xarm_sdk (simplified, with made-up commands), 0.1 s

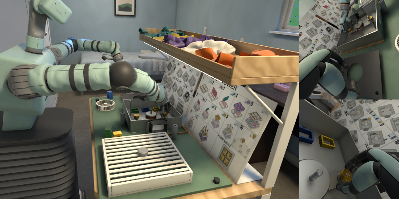R 659 -42 49, 14 12 -98, 72 66 18, 33, tips 12 16 105, 18 62 106, 4 62 106. L 498 285 145, 1 0 -100, -64 77 0, 19, tips 14 -17 90, 14 -61 92, 5 -36 62. Base. Camera 296 -978 521, 27 89 -37, 96 -27 4
right.set_servo_cartesian([658.7, -42.3, 49.0, 169.5, 0.4, 132.4])
right.set_gripper_position(352)
right.move_thumb(12.5, 16.3, 104.6)
right.move_index(18.0, 62.4, 105.7)
right.move_middle(3.7, 62.1, 105.5)
left.set_servo_cartesian([498.5, 284.9, 145.3, -179.8, 0.4, -140.2])
left.set_gripper_position(200)
left.move_thumb(13.7, -17.2, 90.3)
left.move_index(13.7, -61.3, 91.6)
left.move_middle(5.3, -36.4, 62.1)
base.move(0.0, 0.0, 0.0)

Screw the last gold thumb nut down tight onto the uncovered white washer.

right.set_servo_cartesian([660.9, -41.7, 49.3, 169.1, 0.3, 141.4])
right.set_gripper_position(354)
right.move_thumb(11.8, 16.1, 104.7)
right.move_index(18.0, 62.5, 105.7)
right.move_middle(3.7, 62.2, 105.5)
left.set_servo_cartesian([498.4, 285.4, 145.4, -179.8, 0.4, -140.2])
left.set_gripper_position(204)
left.move_thumb(13.8, -17.2, 90.3)
left.move_index(13.3, -61.3, 91.6)
left.move_middle(5.3, -36.5, 61.8)
base.move(0.0, 0.1, 0.0)
